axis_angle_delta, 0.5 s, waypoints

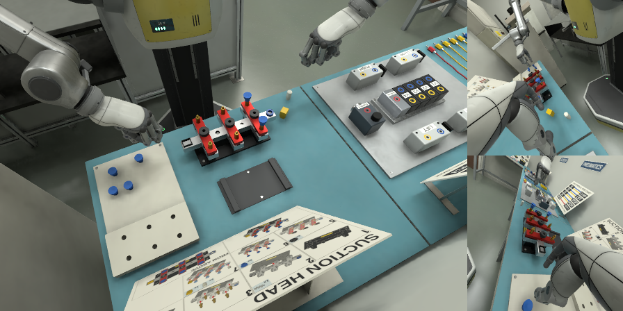R 491 -145 99, 1 2 -100, 34 94 2, 27, tips 14 21 134, 17 81 135, 6 47 80, -11 43 71. L 393 354 152, 0 0 -100, -18 98 0, 28, tips 15 -20 122, 16 -82 123, 7 -47 80, -11 -43 71. Base. Camera 911 -21 642, -50 13 -86, 25 97 0

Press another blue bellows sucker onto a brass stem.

right position: 0.3 -3.9 -3.8; rotation: -0.75 0.50 0.42 1.2; gripper: 2.7; thumb: 0.1 0.1 0.0; index: 0.0 0.0 0.0; middle: 0.0 0.0 0.0; ring: 0.0 0.0 0.0
left position: 0.0 -0.1 0.0; rotation: 0.99 0.10 -0.06 0.1; gripper: 2.8; thumb: 0.0 0.1 0.0; index: 0.0 0.0 0.0; middle: 0.0 0.0 0.0; ring: 0.0 0.0 0.0
base: 0.0 0.0 0.0
